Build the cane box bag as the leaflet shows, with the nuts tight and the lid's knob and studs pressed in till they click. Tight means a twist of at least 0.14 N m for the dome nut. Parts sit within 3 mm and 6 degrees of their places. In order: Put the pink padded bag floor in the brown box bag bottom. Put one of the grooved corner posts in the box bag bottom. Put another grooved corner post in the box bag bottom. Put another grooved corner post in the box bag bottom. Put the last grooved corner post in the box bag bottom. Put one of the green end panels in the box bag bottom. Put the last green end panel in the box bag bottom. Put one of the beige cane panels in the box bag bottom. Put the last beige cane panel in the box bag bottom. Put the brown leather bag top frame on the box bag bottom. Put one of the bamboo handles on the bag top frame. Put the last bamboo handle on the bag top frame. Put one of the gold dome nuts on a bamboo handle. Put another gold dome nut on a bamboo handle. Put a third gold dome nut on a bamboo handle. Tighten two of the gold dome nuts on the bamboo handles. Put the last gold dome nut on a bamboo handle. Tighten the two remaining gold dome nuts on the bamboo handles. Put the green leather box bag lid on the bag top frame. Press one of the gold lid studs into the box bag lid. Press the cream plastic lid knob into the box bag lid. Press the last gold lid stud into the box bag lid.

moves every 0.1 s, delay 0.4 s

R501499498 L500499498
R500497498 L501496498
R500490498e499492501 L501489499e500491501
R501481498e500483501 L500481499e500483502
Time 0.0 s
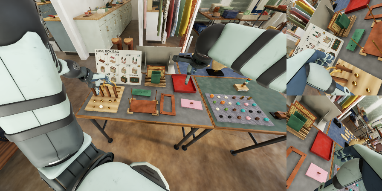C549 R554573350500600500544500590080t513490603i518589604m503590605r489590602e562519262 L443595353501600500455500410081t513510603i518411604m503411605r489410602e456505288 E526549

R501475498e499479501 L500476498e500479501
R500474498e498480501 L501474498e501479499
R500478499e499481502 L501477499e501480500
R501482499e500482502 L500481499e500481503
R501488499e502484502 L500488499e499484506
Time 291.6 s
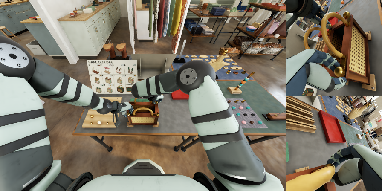C551 R520632350500600500583501556014t511527604i520552605m505554605r491536547e533541302 L475633327500600500428500430024t513479604i520442605m505442606r491466555e435521290 E500550

R502498498t500513496 Li500502500
Rt498512496 L501499499
Ri499496499 Lt499501501m500499500
R502498499500499500500t499505499i500498500m500497499
R502498499500498500500t501500500i500501500m500501500 L501499499500498501500t500501500i499500499
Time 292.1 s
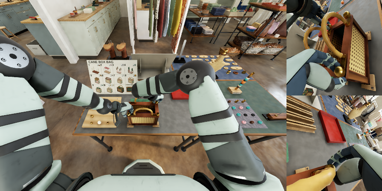C551 R521632350500600500583501556011t517528604i520551605m504554604r491536547e533541302 L475633327501600500428500430024t513479604i520442606m505442606r491466555e435521290 E500550

R502498498500489500500t500499500 L501499498500487501500
R502499498500478500500i500501500m500501500 L502499498500474500500e532493496
R502499498500472500500t499499500i500501500m500501500 L502498499501466500500
R502499498500470501500t499498500i500502500m500502500 L502498499501465500500
R502500498500480501500i500503500m500503500 L502500499501476500500
R500502499500492500500t499499499m500501499 L501502500500490500500i501500500
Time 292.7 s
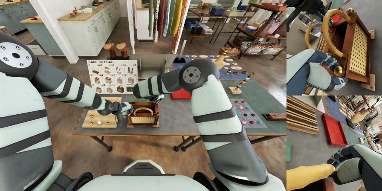C551 R521632350500600499576500566015t518526604i520553605m504555605r491536547e535540302 L476633327500600499439499421025t513480604i519442605m505441606r491466555e439520290 E500550

hold
Rm500499500
hold
hold
Rt498498501i500501500m501501500r500499504
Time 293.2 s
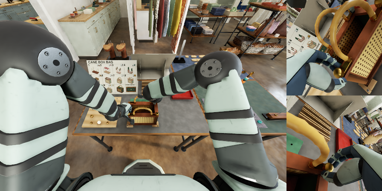C551 R520633350500600500548500588020t517523604i520556605m504557604r491536547e542535302 L475633327500600500476500403025t513480604i520443605m505441606r491466555e458518287 E500550

Rt497498501i500502500r500497505
Rt497497501m501501501r500498506
R499500499r500499505 L501499499
Rt498499500
Rm500501500r500500502 L501499498
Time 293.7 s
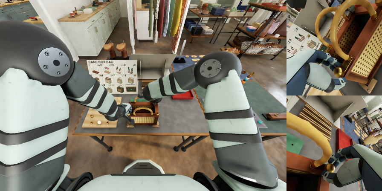C551 R521633350500600499549500587021t516523604i520556605m505557605r491536549e542535301 L475633327500600500476500403025t513480604i520442605m505441606r491466555e459518286 E500550

hold
Rr500500501
R500500499500494500500 L500499499500494500500e505501501
R500500499500478500500 L500500499500478500500e515504500
R501499498500464501500 L501500499500465500500e520508502
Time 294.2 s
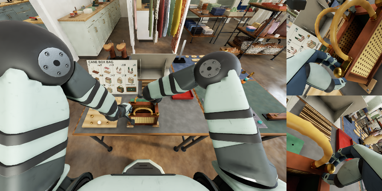C551 R521633350500600499549500587025t513521604i520558605m505558605r491534555e542535301 L476633327500600499476499403025t513480604i520442605m505441606r491466555e459518286 E500550

R502499497500457501500 L503499499501457500500e516514509
R502500498500453501500 L502498499501452501500e507520518
R500500499500460501500t500503500i499498500m500497500 L500499499501459501500t500498500i500501500m500504499e504519517
R499499500500479501500t500505500i499495500m500495500 L499500499500478500500t500496500i500505500m500506499
Ri500496500m500495500 Lt500496500i500508500m500505500
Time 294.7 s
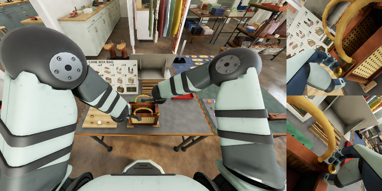C551 R521633350500600499512501599025t513521604i520558605m505559605r491534555e551533301 L476634327500600499513499401025t513480604i520442605m505441606r491466555e465519286 E500550

R498498498500500500500t500504500i500496500m500495500 L498499498500500500500t500496500i500504500m500499500
Rt500499500i500502500m500495500 Lt500496500i500499500m500498500
R500499498500501500500t500507498i499498499m500496498 L500499498500501500500t500499500i499502500m500502500
R500500499t501515495i499494498m500492496r500500498 Lt500491497i498507498m500507498r500500499
R499500499500501500500t502523491i499489497m499488494 L499500499500501500500t501486495i498511497m500510497r500500498
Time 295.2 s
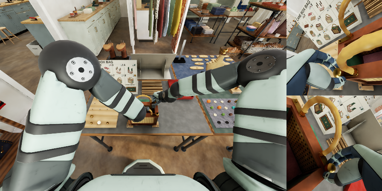C551 R520633350500600499467500594018t513524605i520555605m505555606r491534555e567533298 L476633327500600499557499418018t513476604i520447605m505446605r491466555e466525291 E500550

R499499499500508500500t502519493i499491498m499489495r500500497 L499500499500508500500t501488496i499509497m500507497
R499499499500521500500t501515495i499494498m499492496 L499499498500522500500t502486495i499510497m500507497r500500498
R499499499500532499500r500500498 L499499499500532500500r500500498
R499499499500536499500t503517494i499494498m500490496r500500498 L498500499500535500500t500487496r500500498
R499499500501536499500t505519493i499492498m500489496r500500498 L499499499500536499500t498487496r500500498
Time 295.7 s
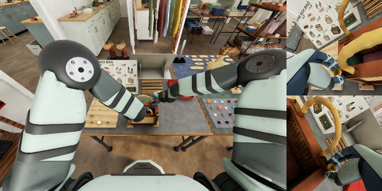C551 R520633350499600499470500595014t513527604i520553604m505553605r491534554e567532299 L476633327500600499554499416014t513474604i520447605m505447605r491466554e466525291 E500550

R500498500501537499500t507521492i498492497m500488495r500500498 L499499499500536500500t497486495r500500498
R501498500501530500500r500501498 L499499500501529500500t497483494i498510496m500506497r500500498
R501499499501516500500t510521492m500487494r500501498 L500499499501515500500t497481493i497512496m500507497r500499498
Rt512521492i498493498r500501498 L501499498m500508497r500499498
Lr500499498
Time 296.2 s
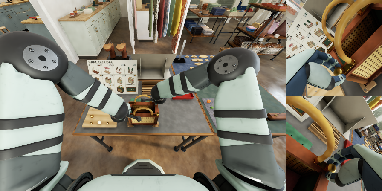C551 R520633350500600499529501596012t508527603i520551604m505554605r491534551e550532301 L476633327500600499496499400013t516474604i521447605m505448604r491466551e451523293 E500550

R501499499t512521492r500501498 Lt497481492i498513495
hold
Rt512522491i499490496m498488495r500501499
Rt507512496i499495498m499493497 Lt498489497i499507498m500504498
R499499500499499500500t501501500i500499500m500499500r500499501 Lt500499500i499500500m500501500
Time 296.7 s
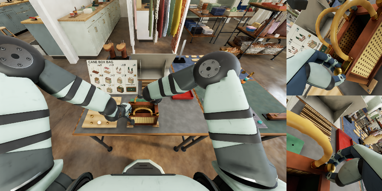C551 R520633350500600500549500587013t508527603i520552605m506553605r491535548e542535301 L475633327500600500477500403013t515473604i520447605m505448605r491465548e437524293 E500550

Rt500499500i499501500m501501500r500499501 L500500499499499500500t500501500i499499500m500499500
R499499499500498500500i500501500 L500500499499498500500
R499499499500490500500t501500500i500502500m500501500 L500499498500491500500t500501500i500499500m500499500
R500500498500476501500t501500500m500501500e526496500 L501499498500477500500i500499500m500499500e540498500
R502500498500466501500t501497499i500504500m500504499 L502499498500466501500t500503500i500497500m500496500
